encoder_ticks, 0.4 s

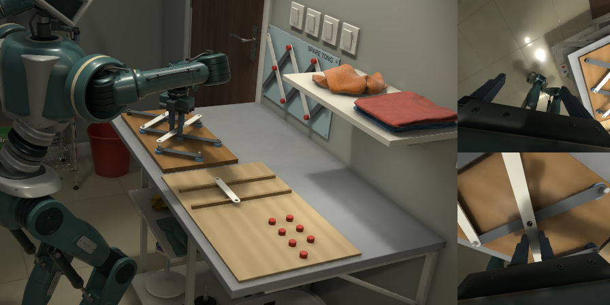R joints 102 33 -113 104 96 -72 53, 440 -122 66, 0 0 -100, 26 -97 0, 21. L joints 122 81 -95 120 -72 110 -113, 331 358 253, 0 0 -100, 42 -91 0, 110. Torso joints 322. Base. Camera -916 -1443 862, 71 57 -42, 65 -76 7
3204,2420,767,3232,3140,1228,2655,21,3431,2967,970,3412,1230,3300,764,110,322,0,0,2048

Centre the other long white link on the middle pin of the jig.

3196,2419,763,3231,3131,1235,2657,0,3431,2967,970,3412,1230,3300,764,110,322,0,0,2048
